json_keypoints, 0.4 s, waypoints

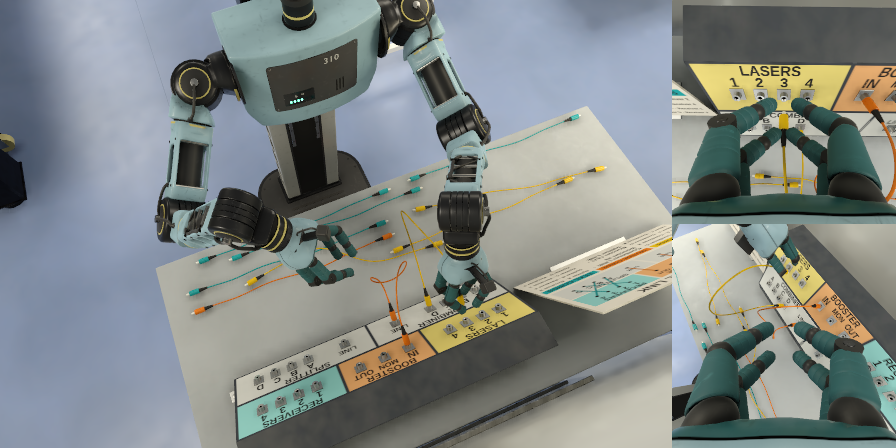R 523 -104 298, 36 61 -70, 86 -51 0, 20, tips 19 -18 131, 19 18 131, -19 18 131, -19 -18 131. L 648 99 194, 47 0 -88, 0 -100 0, 14, tips 19 15 131, 19 -15 131, -19 -10 129, -19 10 129. Base. Camera 767 -188 1075, -37 12 -92, 37 93 -3
{"right": {"points": [480.2, -177.8, 382.8, 506.3, -94.3, 298.3, 540.4, -114.5, 298.2], "thumb": [18.6, -17.8, 131.1], "index": [18.6, 18.1, 131.2], "middle": [-18.6, 17.8, 130.6], "ring": [-18.6, -17.9, 130.8]}, "left": {"points": [591.8, 98.3, 300.4, 648.1, 82.0, 194.3, 647.9, 115.5, 194.4], "thumb": [18.6, 14.9, 131.4], "index": [18.6, -14.8, 130.9], "middle": [-18.6, -10.1, 129.0], "ring": [-18.6, 9.7, 129.0]}, "base": [0.0, 0.0, 0.000]}

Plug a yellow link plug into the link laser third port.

{"right": {"points": [480.2, -177.8, 382.8, 506.3, -94.4, 298.3, 540.3, -114.5, 298.2], "thumb": [18.6, -17.2, 131.1], "index": [18.6, 17.6, 131.1], "middle": [-18.6, 17.9, 130.6], "ring": [-18.6, -17.5, 131.0]}, "left": {"points": [605.8, 99.0, 285.9, 664.0, 81.7, 181.0, 664.2, 115.5, 181.0], "thumb": [18.6, 15.1, 131.4], "index": [18.6, -15.0, 131.0], "middle": [-20.6, -3.0, 126.0], "ring": [-20.6, 2.7, 126.0]}}
